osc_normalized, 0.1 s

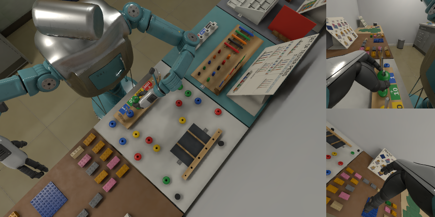R 394 -408 1218, 0 0 -100, 100 0 0, 96, tips 15 -12 123, 21 106 124, 4 106 125. L 375 4 960, -60 -23 -76, -37 93 1, 19, tips 16 -22 124, 15 -69 125, 6 -44 66. Base. Camera 709 -135 1882, -22 21 -95, 68 73 1

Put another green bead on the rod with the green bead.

[0.000, 0.000, 0.000, 0.000, 0.000, 0.000, -1.00, 0.000, 0.000, 0.000, 0.000, 0.000, 0.000, 0.000, 0.000, 0.000, 0.001, 0.000, -0.109, 0.000, 0.000, 0.000, 0.90, 0.000, 0.000, 0.000, 0.000, 0.000, 0.000, 0.000, 0.000, 0.000, 0.000, 0.000, 0.000]
